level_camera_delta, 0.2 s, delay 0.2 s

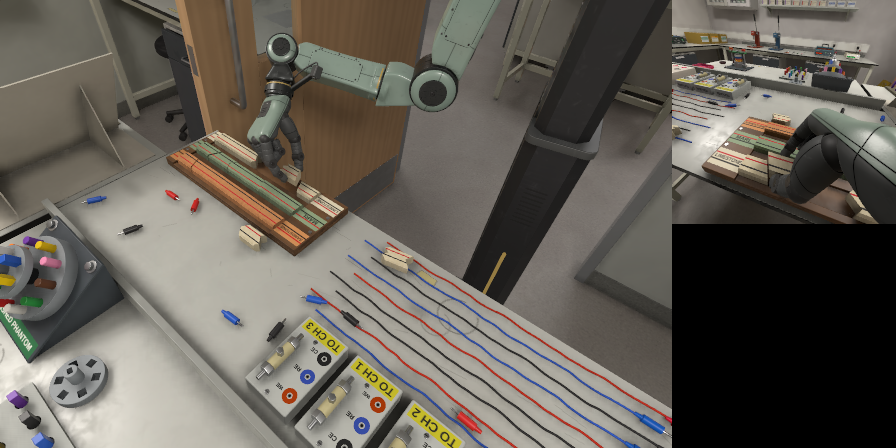R -87 577 726, 38 86 -33, -65 0 -76, 17, tips 20 31 149, 20 80 150, 9 54 76, -14 51 67. Base. Camera 637, 2 72 70, 100 -3 0

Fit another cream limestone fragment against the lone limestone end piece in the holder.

R501510501501502500484t502515497i502484496m500499501r500500500 B500500500
